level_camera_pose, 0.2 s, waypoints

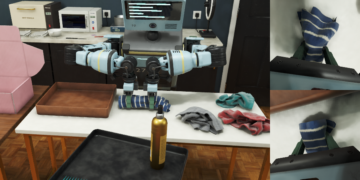R -25 647 1222, 1 100 1, 7 -1 100, 59. L 92 647 1211, 1 100 2, -7 2 -100, 55. Base. Camera 1477, 0 43 90, 100 -1 0
R494662556501600501507499600059 L523662553501600502493502400055 B500500500

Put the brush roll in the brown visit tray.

R494661556501600501508499600057 L523661553501600502493502400053
